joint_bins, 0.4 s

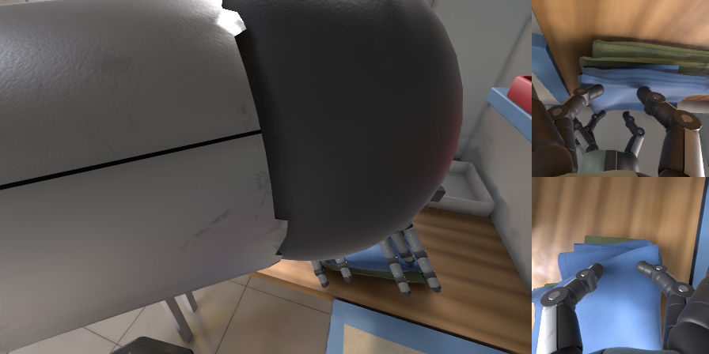R joints 94 17 -119 63 -63 -17 -92, 754 -242 73, 44 -30 -84, -63 -77 -5, 39, tips 0 -30 145, 23 103 129, 0 28 146, -23 103 129. L joints 35 -10 -33 77 -34 -71 -58, 651 -149 65, 48 -34 -81, 63 77 6, 40, tips 0 30 145, 23 -102 130, 0 -28 146, -23 -101 131. Torso joints 678. Base. Camera 358 -384 482, 40 71 -58, 85 -52 -5

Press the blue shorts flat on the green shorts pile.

126 127 128 127 129 128 128 79 128 128 128 128 128 128 128 128 128 128 128 128 128 129 126 126 130 131 128 81 128 128 128 128 128 128 128 128 128 128 128 128 128 128 128 128
